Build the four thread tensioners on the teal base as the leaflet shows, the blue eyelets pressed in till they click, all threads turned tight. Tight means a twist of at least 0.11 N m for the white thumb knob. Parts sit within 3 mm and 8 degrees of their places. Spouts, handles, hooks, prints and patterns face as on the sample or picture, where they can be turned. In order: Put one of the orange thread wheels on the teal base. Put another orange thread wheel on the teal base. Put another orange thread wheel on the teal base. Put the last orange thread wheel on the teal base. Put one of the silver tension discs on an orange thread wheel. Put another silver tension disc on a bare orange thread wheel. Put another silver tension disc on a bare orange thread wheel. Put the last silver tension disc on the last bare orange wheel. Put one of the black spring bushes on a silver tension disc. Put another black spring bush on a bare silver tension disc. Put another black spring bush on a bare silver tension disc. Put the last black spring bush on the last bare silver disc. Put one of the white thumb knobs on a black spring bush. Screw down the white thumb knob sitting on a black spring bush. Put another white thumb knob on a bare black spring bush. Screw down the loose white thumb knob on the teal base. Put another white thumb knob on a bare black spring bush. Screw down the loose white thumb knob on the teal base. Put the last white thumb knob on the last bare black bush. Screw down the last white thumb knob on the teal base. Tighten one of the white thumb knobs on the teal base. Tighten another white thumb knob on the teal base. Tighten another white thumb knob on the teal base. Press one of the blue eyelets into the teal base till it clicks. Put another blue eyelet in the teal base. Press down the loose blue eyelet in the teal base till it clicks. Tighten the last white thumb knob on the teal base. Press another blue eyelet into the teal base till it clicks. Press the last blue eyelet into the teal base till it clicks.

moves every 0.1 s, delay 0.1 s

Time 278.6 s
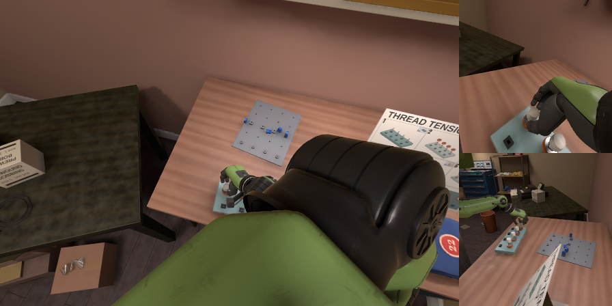C562 R500677310473596493474500597031t514523624i524570626m506570625r490541564e573619240 E460562

hold
Rr500500501
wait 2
R499500500502495495500t501502500i500498500m500499500
R498499500503490491500t501506499i499496499m500497499r500500498
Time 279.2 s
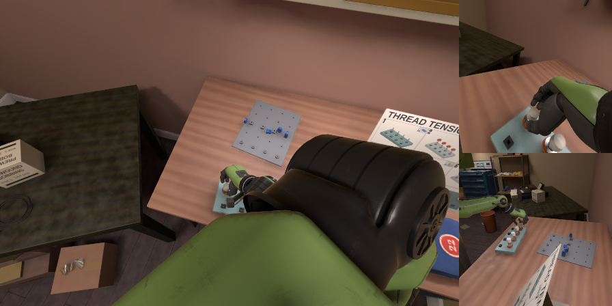C562 R500677310476597493471500596031t515524624i524569626m506570625r490541566e573619241 E460562

R497499500504487490500t501501500i500498500m500499500r501500500
R497500499504487490500t500499501i500501500
R497500499505486490500r500500501
R498500499505486491500
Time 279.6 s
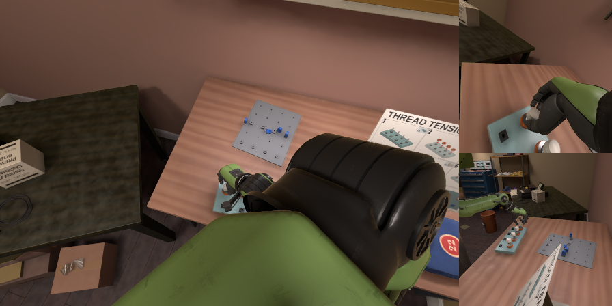C562 R500677310492600496453500588029t515525625i524568625m506568625r490541566e569622240 E460562

R498500499505486492500
R498500498505486492500
R498500498506486492500
R498500499506486493500
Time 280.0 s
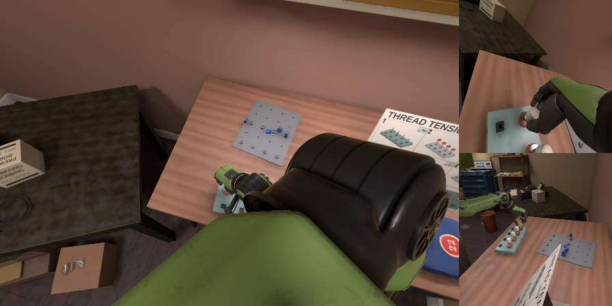C562 R499677310503600503437500578029t515525625i524569625m506568625r490541566e566623240 E460562

R498500498507486493500
R499500498507486494500
R499500498508487494500
R499500498508487494500
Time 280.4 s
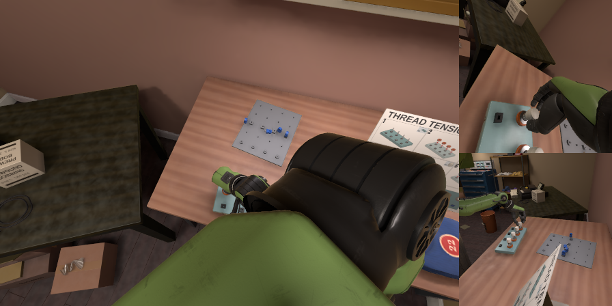C562 R499677310512598517421500561029t515525625i524569625m506568625r490541566e564623237 E460562

R499501497508487494500
R500501497509487494500
R500501497510487495500
R500501497510488496500
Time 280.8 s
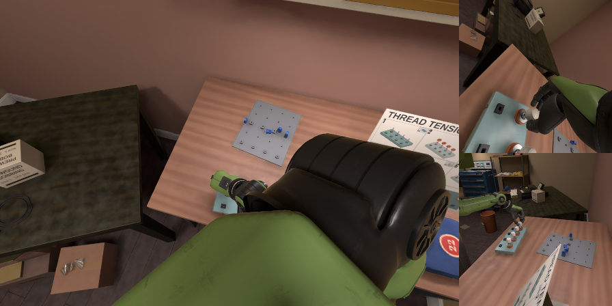C562 R499677310516594530411500546029t515525625i524569625m506568625r490541566e563622234 E460562

R500500499506493497500
hold
R499500500
R499500500500500500500
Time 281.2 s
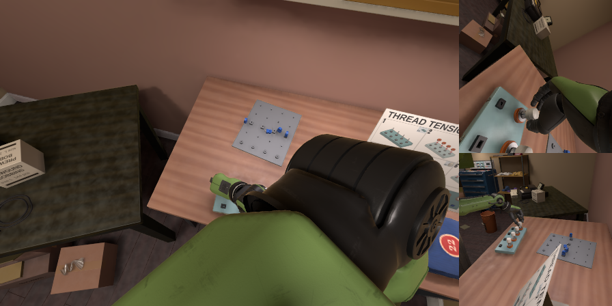C562 R499677310516591538407500538029t515525625i524569625m506568625r490541566e563621231 E460562

hold
Rt500506500i500496500m500497501
Rt500507500i500495500m500496501
Rt500507500i500495500m500495500
R500500500t500501499i500495500m500494499
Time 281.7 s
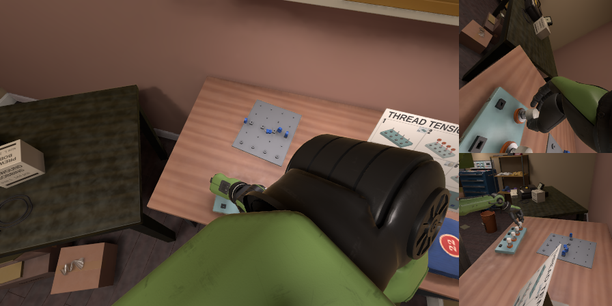C562 R499677310516591539407500537024t515527625i524566625m506566626r490541566e563621231 E460562

Rt500500499i500495500m500494500
Rt500504499i500499500m500499500
Rt502522493i499492497m500493496r500500499
Rt504539484i497485494m499486492r500500497
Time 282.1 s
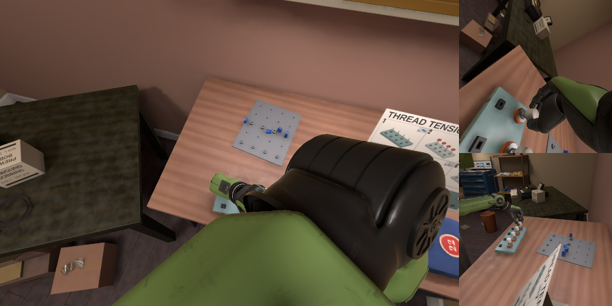C562 R499677310516591539407500537019t515527625i524562626m506562626r490541566e563621231 E460562

Rt507548474i496479490m499480488
Rt506546475i496478490m499480489r500500497
Rm500479489r500500497
Rt507544476i499477490
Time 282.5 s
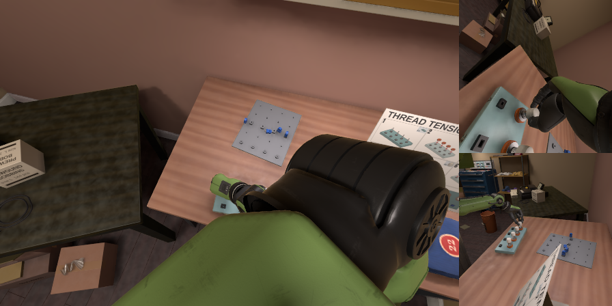C562 R499677309516591538407501537015t514531624i521562625m504561625r490541562e563621231 E460562

R499499502500501501500r500500497
R499499502496505502500
R499500502492510504500r500501497
R499500502490513505500
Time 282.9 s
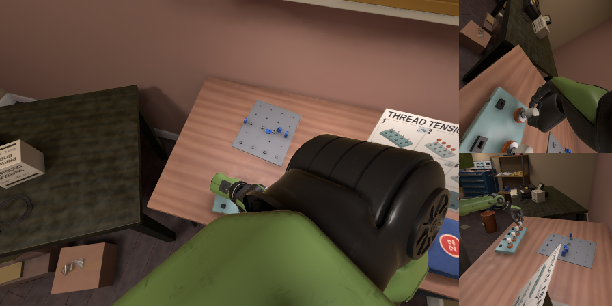C562 R499677310516593534409500542015t515531624i527560625m507561625r490541559e563621233 E460562

R499499502490514505500
R499500502491514506500t508545475i493480491r500501498
R500500502492514506500
R500499502492514506500
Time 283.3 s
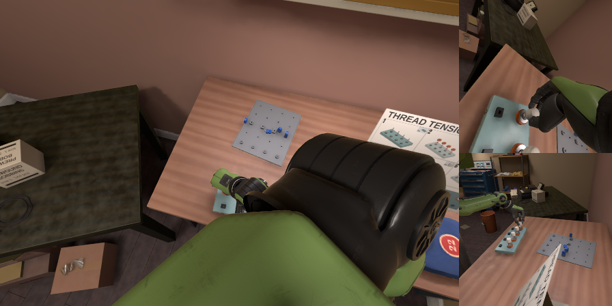C562 R499677310513598517420500560015t511531624i524560625m507562624r490542557e564623237 E460562

R500499503492514506500t513544475r500501499
R501500503493515507500
R502500503493515508500
R502500503494515508500t517545475m498478489
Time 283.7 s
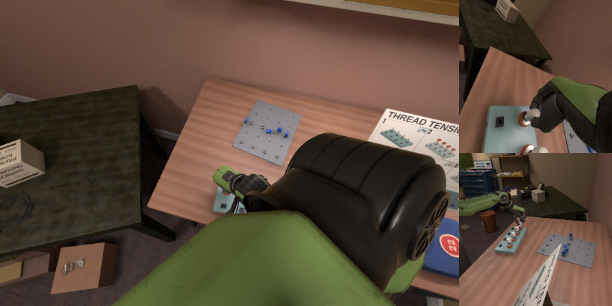C562 R499677310505600505434500575014t507532623i523559625m507562625r490543555e565623239 E460562

R503500503494515508500
R503500503494515508500t520545474m498477488
R504501503494514508500
R504501503495514509500t523545474
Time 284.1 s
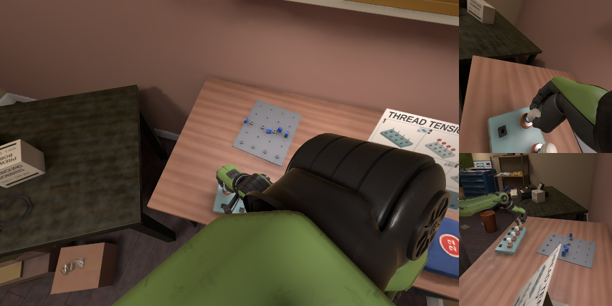C562 R499677310493600497451499587012t504533623i523558624m505562624r490543555e569622240 E460562

R504501503495515510500
R505501502495515511500t526544475
R504501502496513510500
R503502502497508506500i497479490
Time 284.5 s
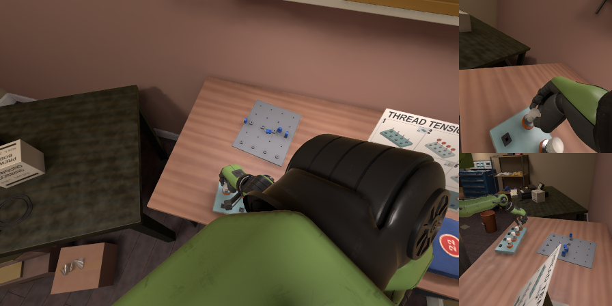C562 R500677310477597493469499595012t504534622i523560625m504562624r490543555e573619240 E460562

hold
Ri495479489
R497500501500501501500t522541475i489476487
Rt517532485i492478490m501485492
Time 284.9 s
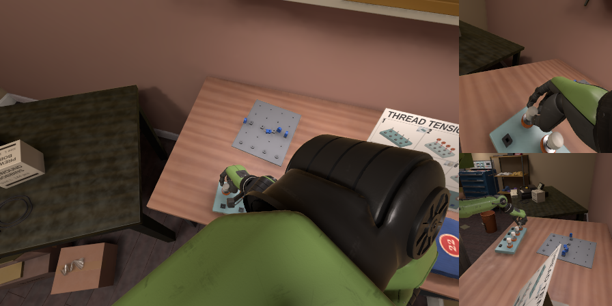C562 R500677310473596492473500596010t509536622i528561625m504560624r490543555e573619241 E460562

Rt507512497i504488497m501495498
Rt499499500i505497499m500504501
Rt499498500i503499500m500507502
Rt500497499i502501499m499508501
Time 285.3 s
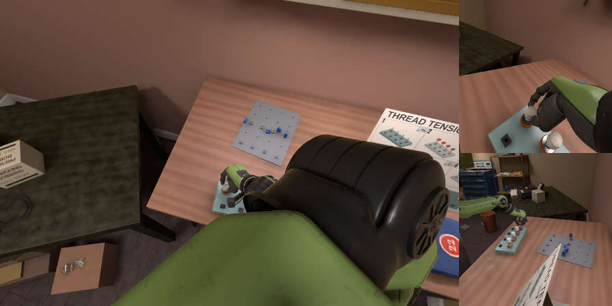C562 R500677310473596492474500597012t508534623i530562625m504558623r490543555e573619241 E460562

R497500500t502497500i502503500m499506501
Rt505491501i498508500m501510501r500498504
Rt508491501i496507500m502506501r500497506
Rt509492501i496504500r500498508
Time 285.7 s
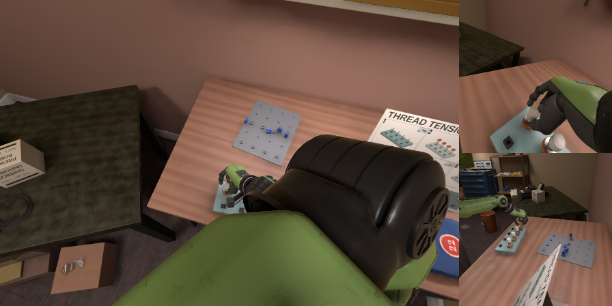C562 R500677310473596493474500597027t510526623i530567625m504569625r490542557e573619241 E460562

Rt504498501i496501500m502500500
Rt500501500i496500500r500500504
Rt499502500
Rt499502500r500500502
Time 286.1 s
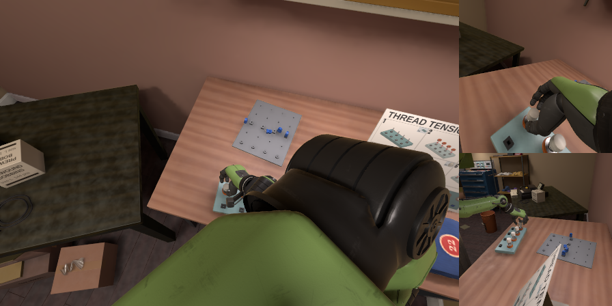C562 R500677311473596493474500597033t516522624i525570625m506570625r490541564e573619241 E460562

hold
hold
R500493500t500499500i500501500m500501500
R500486500
R502479499501497497500
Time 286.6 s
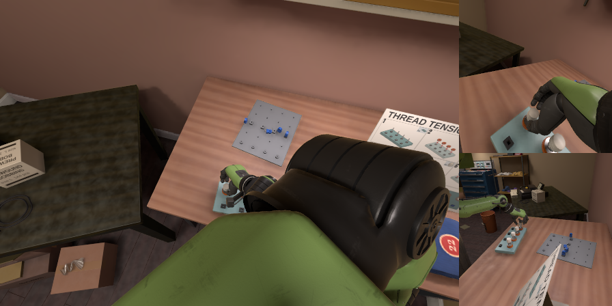C562 R500676311473596493474500597031t515524624i524570625m506570625r490541566e574619241 E460562

R504476498502493493500
R505483498503490490500
R506492498504488489500
R506497498505487490500
